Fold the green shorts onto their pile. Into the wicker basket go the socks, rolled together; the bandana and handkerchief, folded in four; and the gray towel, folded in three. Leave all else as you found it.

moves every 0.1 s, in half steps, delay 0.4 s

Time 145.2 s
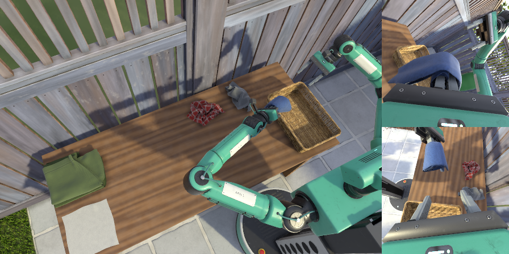C564 R636766445443577471437482575070e743772435 L609783418571525566563435457004e508757313

L502498496524508523500
L506498496522508520500e499538511
L506498496520508519500e497576514
L501500498513504511500e496576509
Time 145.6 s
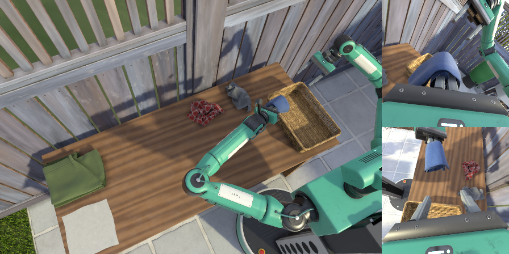C564 R636766446443577471437482575070e743772435 L608783418571525566571468437004e506767313

hold
hold
hold
hold
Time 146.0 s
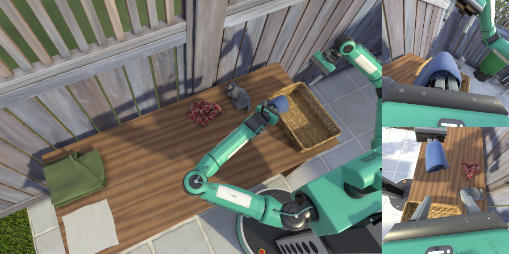C564 R636766445443577471437482575070e743772435 L609783418571526566570487430004e505778315

hold
hold
hold
L502498496
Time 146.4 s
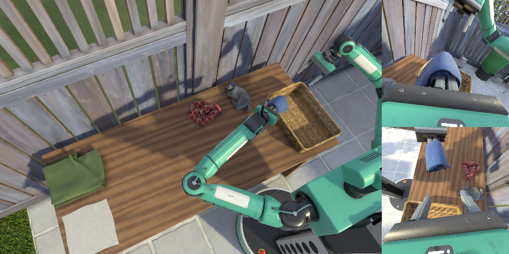C564 R636766445443577471437482575070e744772435 L608783418571525566570488430004e505778315

hold
hold
hold
hold
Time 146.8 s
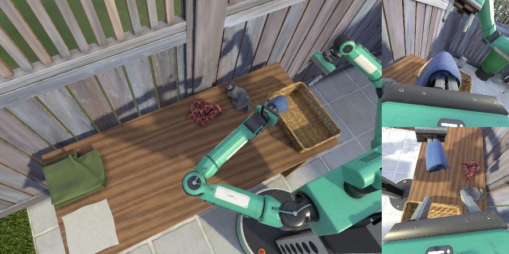C564 R636766446443577471437482575070e744772435 L608783418571525566570487430004e505778315

hold
hold
hold
hold
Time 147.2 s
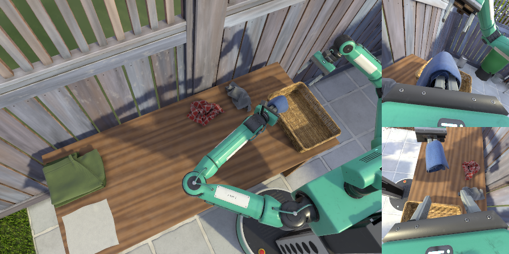C564 R636766445443577471437482575070e744772435 L608783418571525566570487430004e505778315

hold
hold
hold
hold
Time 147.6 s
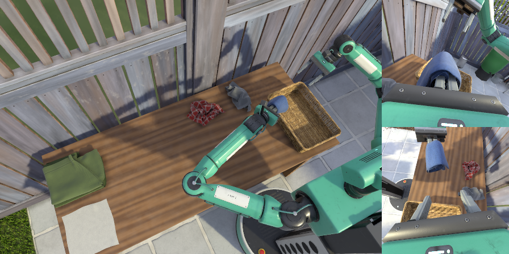C564 R636766445443577471437482575070e744772435 L608783418571525566570487430004e505778315

hold
hold
hold
hold
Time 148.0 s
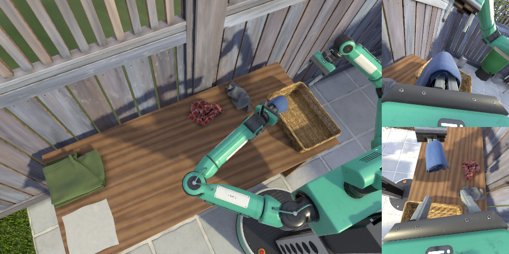C564 R636766445443577471437482575070e744772435 L608783418571525566570487430004e505778315

L501498498501500503500
L499498502506500505500
L495496506513498509500
L490496511522498515500
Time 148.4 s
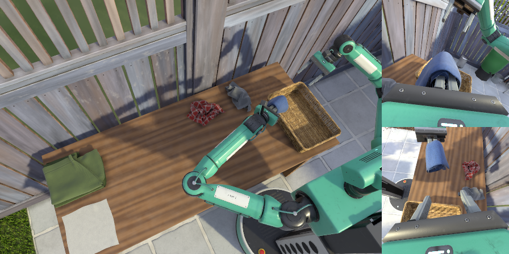C564 R636766445443577471437482575070e744772435 L608783418571525566570487430004e505778315

L488494514530498521500e503492504
L489492513538500528500e501480498
L493488510542502532500e501472498
L496486504546504534500e501476498
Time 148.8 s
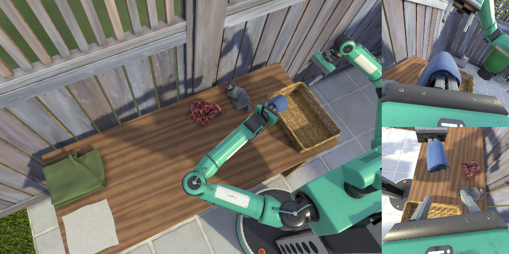C564 R636766446443577471437482575070e744772435 L607783419569524568571495430004e505778315

L500490500546506534500e499484497
L504494496543506530500e502492501
L508492493540508527500
L510494489540510527500
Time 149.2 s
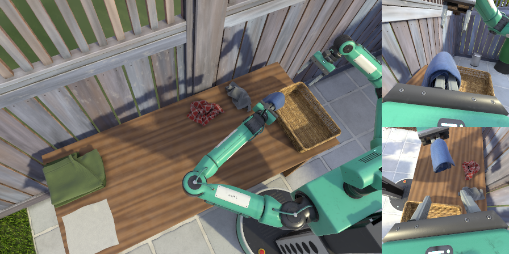C564 R636766446443577471437482575070e743772435 L605781423565518574568529433004e505774314

L509496487539510524500
L510500485534510521500
L512502486528510516500
L512502486522510513500
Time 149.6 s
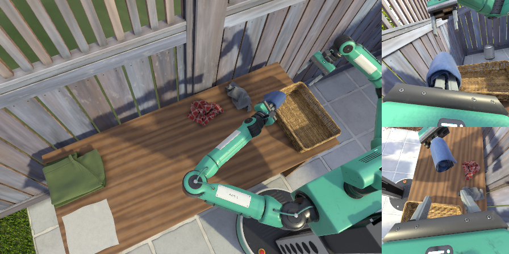C564 R636766446443577471437482575070e743772435 L606779422566510574554562443004e505774314

L510502489518506509500
L506502492511504505500
L503500495505502503500
hold
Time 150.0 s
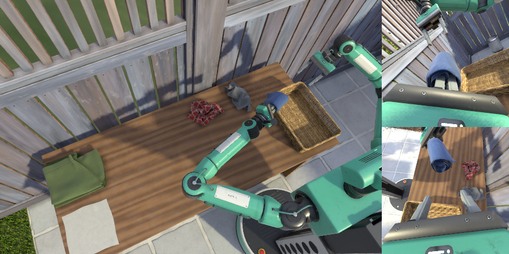C564 R636766445443577471437482575070e743772435 L608780420571502571541580457004e505779313

hold
hold
hold
hold
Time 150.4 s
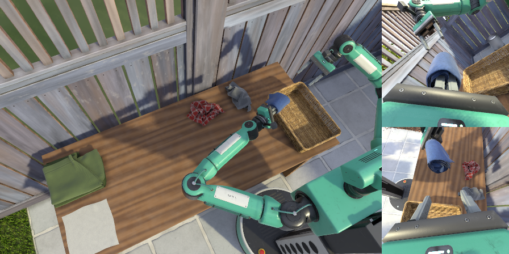C564 R636766446443577471437482575070e743772435 L609780419573500569537585461004e505780313

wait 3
R498502495504502500503
R495506493510502498508
R490514488517504497500 L502498496
R485520486524506496506
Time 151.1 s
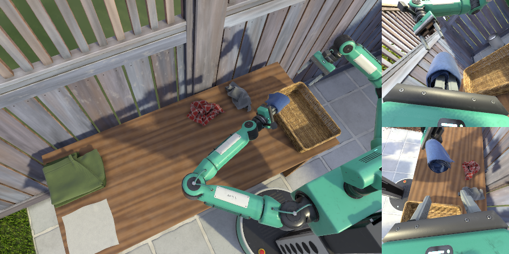C564 R636766445443577471437482575070e743772435 L609780419572500569537585461004e505780313

R483524485529508495500
R481524484529508495506
R481524484529508495500
R481524484532510494506
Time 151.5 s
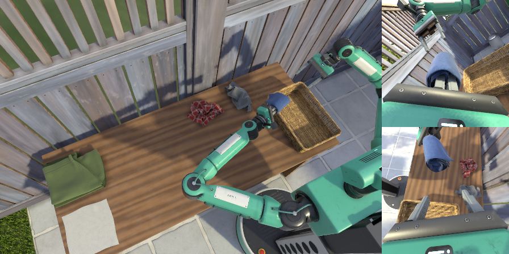C564 R634769444444580479438476575084e744772435 L609780419572500569537585461004e505780313

R481524484532510494500e488480501
R481524484532508494506
R483522485530508493500
R484522483530510493506
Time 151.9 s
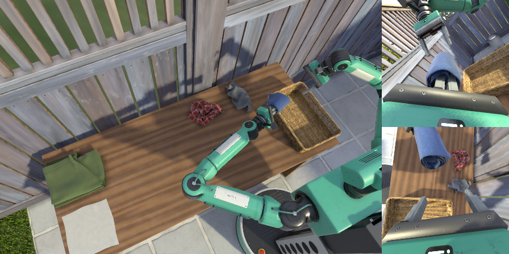C564 R630774442446584501442462572096e743770435 L609780419572500569537585461004e505780313

R483522485529508495500
R481520484529508496500
R480516481522506495500
R478512480515504496500
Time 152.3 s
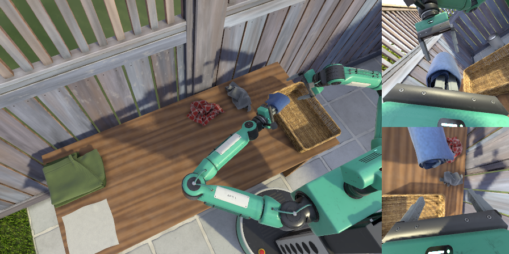C564 R625780438453584527444448565108e739765436 L609780418572500569537585461004e505780313

R477510480508502497500
R475506479
R475504479
R473504478
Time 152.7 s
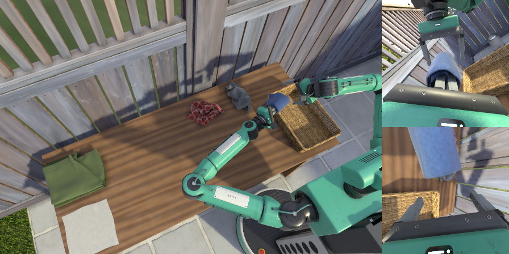C564 R621784435457579543445439558108e732763437 L609780418572500569537585461004e505780313

R473504478
R475504479
R477504480e469492500
R478504480
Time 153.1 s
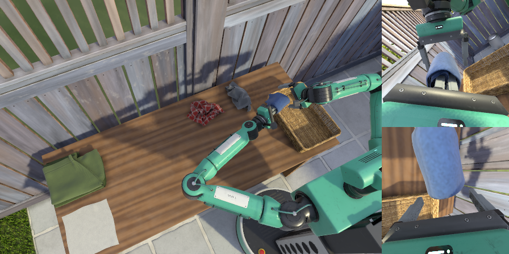C564 R616785431457579544445439557108e726762438 L609780418572500569537585461004e505780313

R484502483502500501500
R490500488
hold
hold
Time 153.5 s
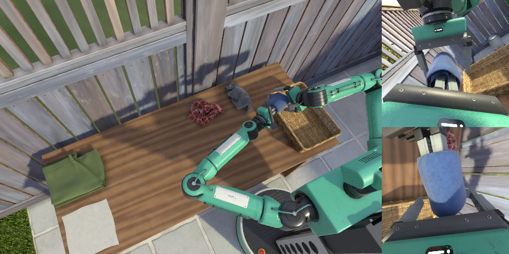C564 R609786427457579544445439557108e718760438 L609780418572500569537585461004e505780313

hold
hold
hold
hold
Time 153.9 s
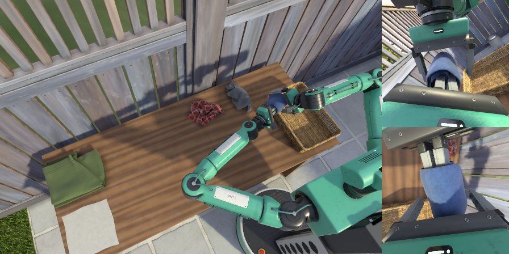C564 R608787426457579544446438557108e716760438 L609780418572500569537585461004e505780313

R500500496500500500497
R500500496500500500496
hold
R501498498500500500497
hold
R501498498500500500497
hold
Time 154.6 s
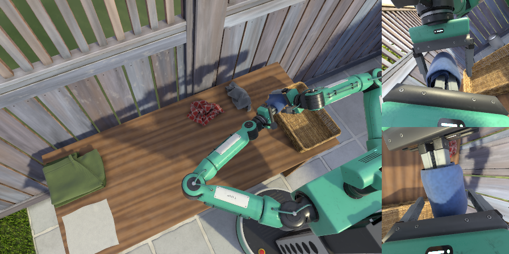C564 R608787425457579544445438557104e715760438 L609780418572500569537585461004e505780313

R503498499500500500497
hold
R503498499500500500497
hold
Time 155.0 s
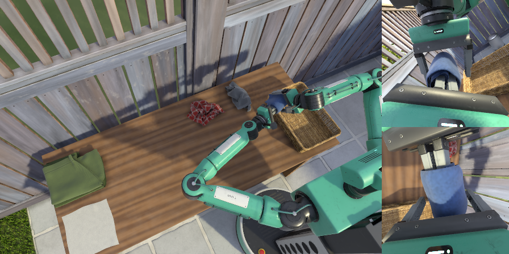C564 R607787425457579544445438557098e715760438 L609780418572500569537585461004e505780313

R502498496500500500497
hold
R503498499500500500497
R503498499
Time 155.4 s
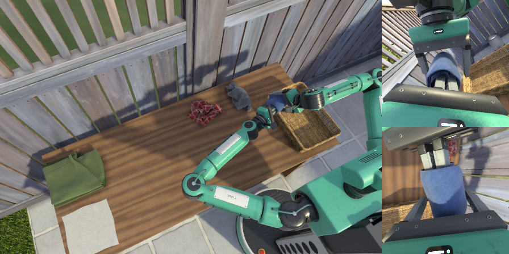C564 R607787425457579544445439557092e715760438 L609780418572500569537585461004e505780313

R503498499500500500497
hold
R501498498502500501497
hold
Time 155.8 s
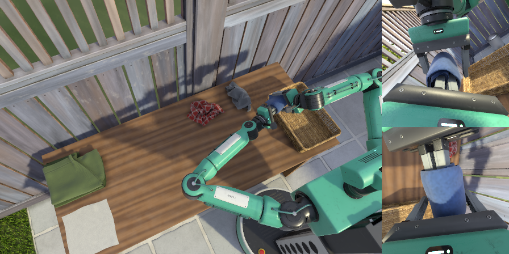C564 R607787425457579544445439557086e715760438 L609780418572500569537585461004e505780313

R504498497500500500497
hold
R503498499500500500497
hold
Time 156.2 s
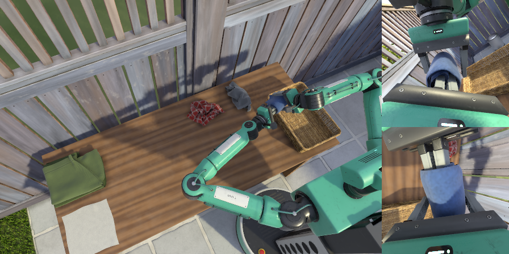C564 R607787425457579545445438556080e715760438 L609780418572500569537585461004e505780313

R501500498500500500497
hold
R502498496499500502497
hold
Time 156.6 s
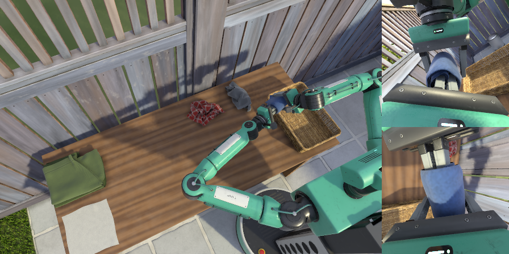C564 R608787425457579544445438557074e715760438 L609780418572500569537585461004e505780313

R503498499500500500497
hold
R503498499500500500497
hold
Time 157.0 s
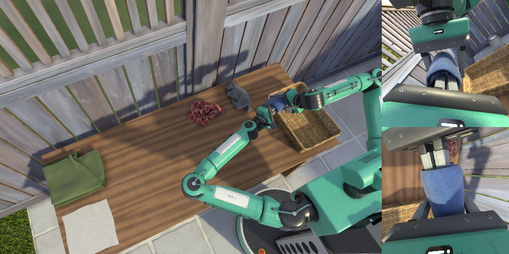C564 R607787425457579544445438557068e715760438 L609780418572500569537585461004e505780313

R502498496500500500497
hold
R501498498500500500497
R503498499
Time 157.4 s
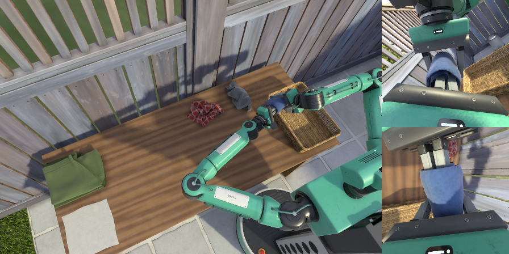C564 R607787425457579544445439557062e715760438 L609780418572500569537585461004e505780313

hold
hold
R503498499502500501497
R503498499502500501509
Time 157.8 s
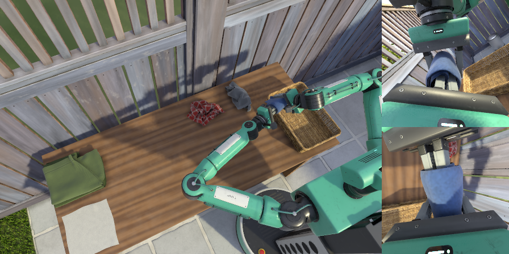C564 R607787425457579544445439557056e715760438 L609780418572500569537585461004e505780313

R501498498500500500497
hold
hold
R504500497500500500497
hold
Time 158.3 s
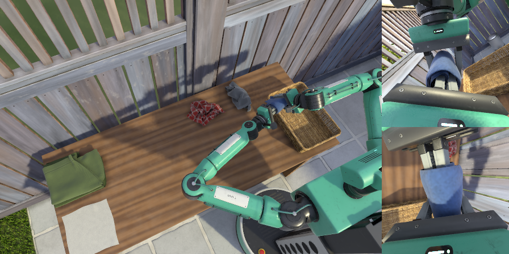C564 R608787425457579544446438557055e715760438 L609780418573500569537585461004e505780313

R504498497500500500497
hold
R501498498500500500497
hold
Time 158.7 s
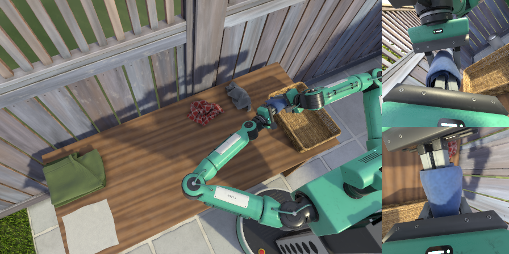C564 R607787425457579544445438557047e715760438 L609780418573500569537585461004e505780313

hold
R504500497500500500497
hold
R504500497500500500497
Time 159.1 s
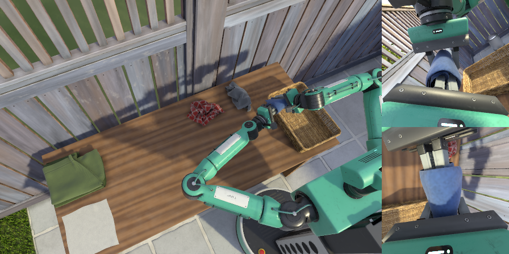C564 R607787425457579544445439557042e715760438 L609780418573500569537585461004e505780313

hold
hold
hold
hold
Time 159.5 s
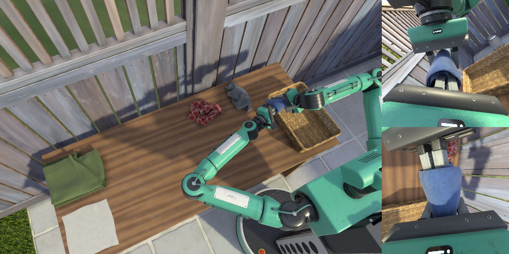C564 R607787425457579544446439557037e715760438 L609780418573500569536584461004e505780313

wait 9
R504498502500500500497
R504496504
R507498504502500501497
R509498504
R508500502500500500497
hold
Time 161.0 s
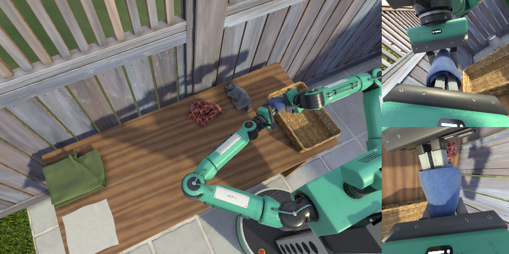C564 R607786426457579544446439557035e715760438 L609780418573500569536584461004e505780313

R502498496500500500497
hold
R501498498500500500497
hold
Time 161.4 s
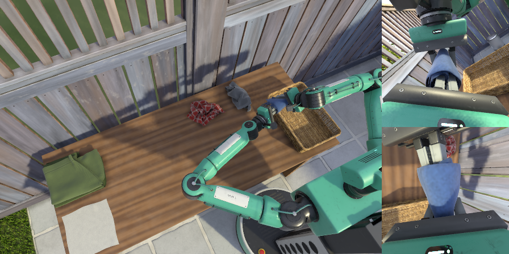C564 R609787427457579544446438557030e717760438 L609780418573500569537585461004e505780313

R504500497500498500497
hold
R504498497500500500497
hold
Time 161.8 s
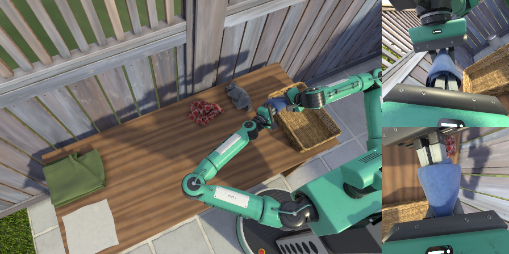C564 R608786427457579544446438557026e717760438 L609780418573500569537585461004e505780313

hold
hold
hold
hold
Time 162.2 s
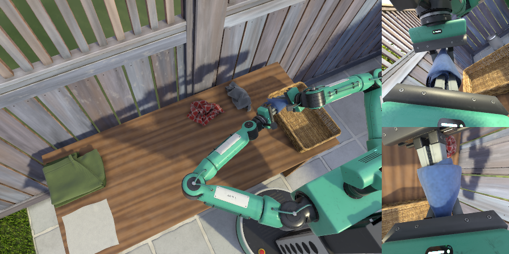C564 R609786427457579544446438557023e717760438 L609780418573500569537584461004e505780313

hold
R502500496500500500496
hold
R502500496500500500496
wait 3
R504498497500498500496
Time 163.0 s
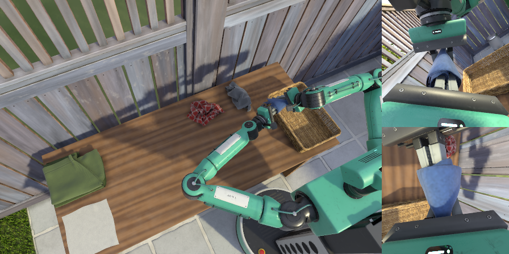C564 R608786427457579544446438557020e717760438 L609780418573500569537584461004e505780313

hold
R502500496501500498506
R502500496
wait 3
L502498501500500500510
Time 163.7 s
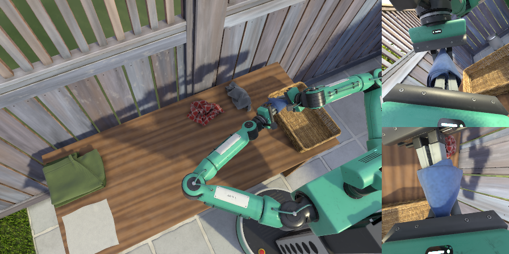C564 R609786427457579544446438557018e717760438 L609780418573500569537584461004e505780313

L502498501500500500507
R502498496500498500506
hold
R503498499500500500506
hold
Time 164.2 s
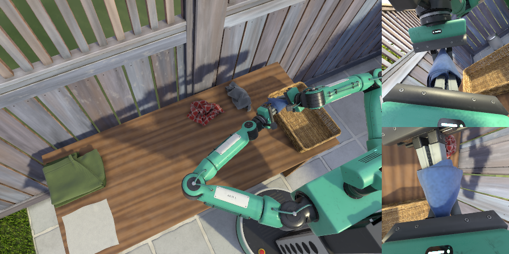C564 R608787427458579545446439557018e716760438 L609780418573500569537584460011e505780313

hold
R502498496
hold
hold
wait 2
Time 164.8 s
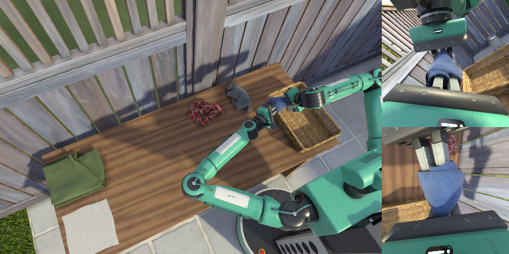C564 R608786427458579544445439557017e717760438 L609780418573500569537584461010e505780313

R503498499
R506498501
R509498504
R511498505
R512498508
R512500508502500501506
R512498508
R513498506 L500498496
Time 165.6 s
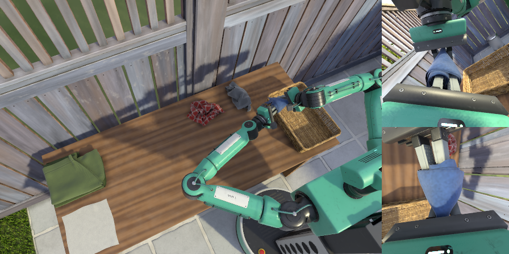C564 R609786428457579544445439557016e718761438 L609780419573500569537584461010e505780313

R513498506
R512498508500500500506
R512498508
R512498508
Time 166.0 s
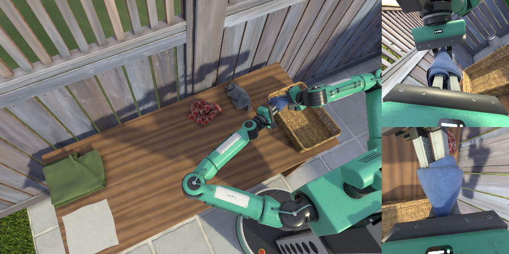C564 R611786429457579545445438557016e720761438 L609780419573500569537584461010e505780313

R509498504
R505498503
hold
R503498499
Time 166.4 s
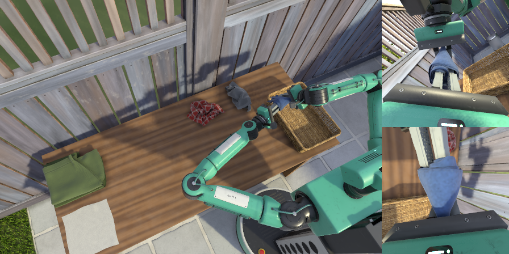C564 R613787431457579545445438557015e723762438 L609780419573500569537584461011e505780313

hold
hold
hold
hold
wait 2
